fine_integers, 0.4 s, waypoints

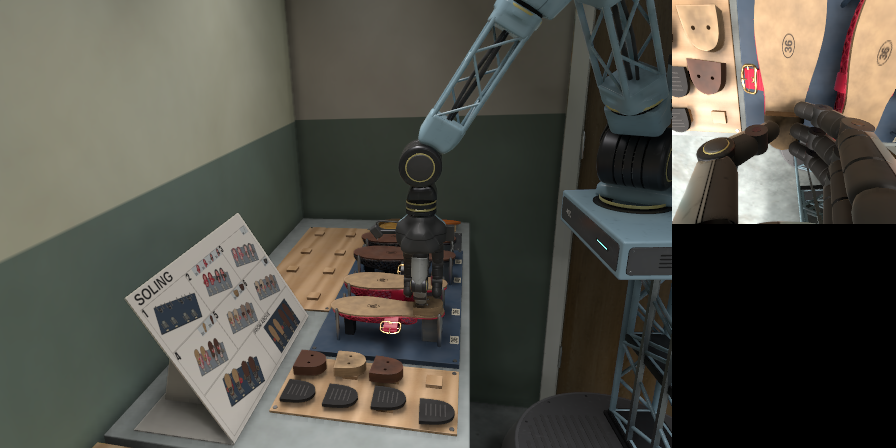R 541 193 107, 0 1 -100, -13 -99 -1, 13, tips 0 -18 172, 30 22 178, 0 18 175, -30 18 175. Camera 593 1146 604, 12 -94 -33, -99 -10 -6
54055,19290,10691,-31288,2114,48,1329,0,-1824,17225,3034,2162,17759,0,1835,17507,-3034,1849,17514

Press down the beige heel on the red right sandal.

54985,20157,13087,-31368,2120,1,9059,0,-5586,17542,3034,4978,17809,0,5456,17801,-3034,5216,17836
